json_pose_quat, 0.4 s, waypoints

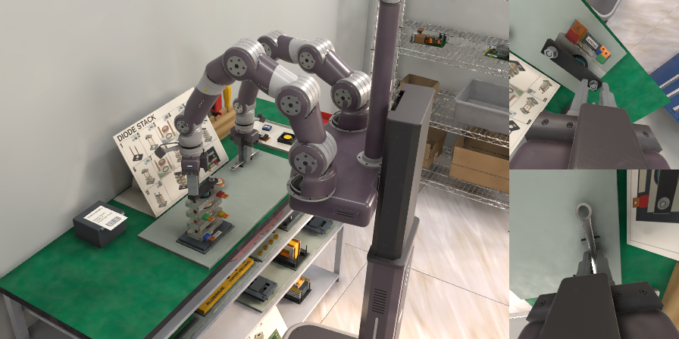R 468 -296 30, 1 0 -100, 98 -19 1, 13. L 421 182 219, -1 0 -100, -36 93 0, 25. Base. Camera -354 1568 1324, 32 -77 -55, -92 -39 0
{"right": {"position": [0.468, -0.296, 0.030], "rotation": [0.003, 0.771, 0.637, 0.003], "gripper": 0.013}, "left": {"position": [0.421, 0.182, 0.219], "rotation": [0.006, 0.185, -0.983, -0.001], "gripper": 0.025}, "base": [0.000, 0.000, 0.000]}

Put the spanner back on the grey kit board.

{"right": {"position": [0.468, -0.296, 0.029], "rotation": [0.003, 0.771, 0.637, 0.004], "gripper": 0.000}, "left": {"position": [0.421, 0.181, 0.211], "rotation": [0.002, 0.186, -0.983, -0.001]}}
